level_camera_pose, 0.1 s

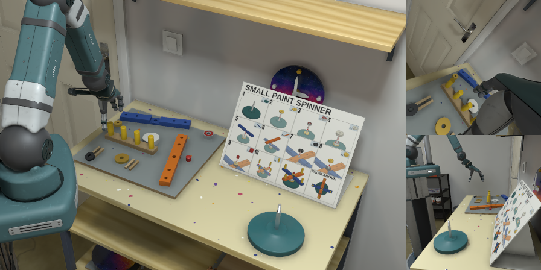R -281 935 1426, 0 100 0, 22 0 98, 96, tips 15 -12 123, 21 106 124, 4 106 125. Camera 1135, 1 57 82, 100 -2 0
R430734606500600500522500598096t500500500i500500500m500500500

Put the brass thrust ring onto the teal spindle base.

R430739607500600500522500598096
